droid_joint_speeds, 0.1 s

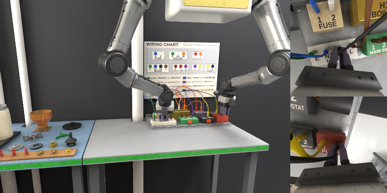R joints -27 14 -7 101 11 -66 -11, 223 -270 66, 12 4 -99, 33 -94 1, 11. L joints -6 28 -64 95 -19 -49 58, 227 97 55, 45 -17 -88, -35 -94 0, 11. Torso joints 665. Base. Camera -770 379 368, 97 -16 -19, -16 -99 0

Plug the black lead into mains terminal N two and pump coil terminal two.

[0.06, 0.01, 0.01, 0.04, 0.02, -0.12, 0.01, 0.78, -0.02, 0.04, 0.02, 0.07, 0.00, 0.06, 0.02, 0.73, 0.000, 0.000, 0.000, 0.00]
